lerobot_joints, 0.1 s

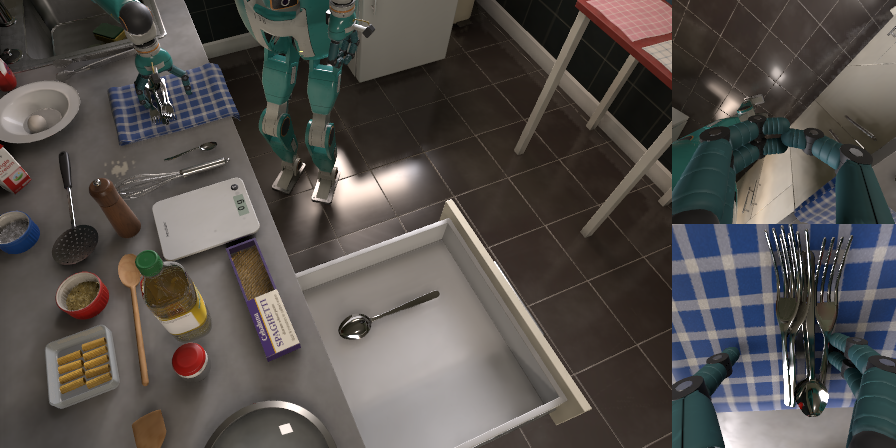R joints 87 58 -60 98 87 -95 109, 502 -181 931, 0 1 -100, 63 -77 0, 100, tips 0 -59 145, 12 58 146, -12 58 147. L joints 88 91 -50 129 -71 97 49, 352 277 1036, 0 1 -100, 97 -23 0, 0, tips 0 6 128, 12 -3 130, -12 -3 130. Torso joints 451. Base. Camera 1309 571 1832, -51 -17 -84, -31 95 0
{"right_j1.pos": 86.6, "right_j2.pos": 57.9, "right_j3.pos": -59.8, "right_j4.pos": 98.5, "right_j5.pos": 87.0, "right_j6.pos": -94.8, "right_j7.pos": 109.3, "right_grip.pos": 79, "right_thumb_x.pos": 0.0, "right_thumb_y.pos": -58.8, "right_thumb_z.pos": 145.2, "right_index_x.pos": 11.5, "right_index_y.pos": 57.7, "right_index_z.pos": 146.2, "right_middle_x.pos": -11.5, "right_middle_y.pos": 58.2, "right_middle_z.pos": 146.6, "left_j1.pos": 87.5, "left_j2.pos": 91.3, "left_j3.pos": -49.8, "left_j4.pos": 129.4, "left_j5.pos": -70.8, "left_j6.pos": 96.5, "left_j7.pos": 48.8, "left_grip.pos": 0, "left_thumb_x.pos": 0.0, "left_thumb_y.pos": 6.1, "left_thumb_z.pos": 128.4, "left_index_x.pos": 11.5, "left_index_y.pos": -2.9, "left_index_z.pos": 130.1, "left_middle_x.pos": -11.5, "left_middle_y.pos": -2.9, "left_middle_z.pos": 130.2, "t1.pos": 451.4, "forward.pos": 0.0, "left.pos": 0.0, "turn_left.pos": 0.0}

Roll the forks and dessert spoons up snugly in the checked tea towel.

{"right_j1.pos": 86.8, "right_j2.pos": 58.0, "right_j3.pos": -59.7, "right_j4.pos": 98.1, "right_j5.pos": 87.3, "right_j6.pos": -95.1, "right_j7.pos": 108.9, "right_grip.pos": 79, "right_thumb_x.pos": 0.0, "right_thumb_y.pos": -58.9, "right_thumb_z.pos": 145.1, "right_index_x.pos": 11.5, "right_index_y.pos": 58.0, "right_index_z.pos": 146.1, "right_middle_x.pos": -11.5, "right_middle_y.pos": 58.3, "right_middle_z.pos": 146.6, "left_j1.pos": 87.5, "left_j2.pos": 91.3, "left_j3.pos": -49.8, "left_j4.pos": 129.4, "left_j5.pos": -70.8, "left_j6.pos": 96.5, "left_j7.pos": 48.8, "left_grip.pos": 0, "left_thumb_x.pos": 0.0, "left_thumb_y.pos": 6.2, "left_thumb_z.pos": 129.0, "left_index_x.pos": 11.5, "left_index_y.pos": -2.2, "left_index_z.pos": 129.9, "left_middle_x.pos": -11.5, "left_middle_y.pos": -2.3, "left_middle_z.pos": 130.0, "t1.pos": 451.4, "forward.pos": 0.1, "left.pos": 0.0, "turn_left.pos": 0.0}
